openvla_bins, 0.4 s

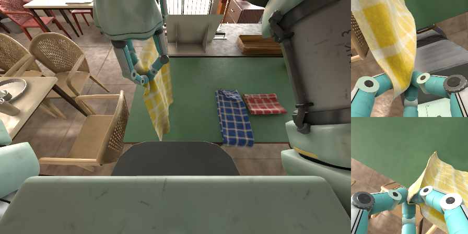R -68 -324 406, 0 31 95, -8 95 -31, 0, tips 0 -9 143, 6 4 143, -7 3 143. L -68 -89 260, 0 53 85, 98 -15 10, 0, tips 0 8 143, 5 -3 142, -6 -1 142. Base. Head 0 58. Camera 1389, 0 -53 -85

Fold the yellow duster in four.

127 128 127 129 127 130 49 128 128 128 128 128 128 128 128 128 127 128 128 128 129 131 48 128 128 128 128 128 128 128 128 128 128 128 128 128 128
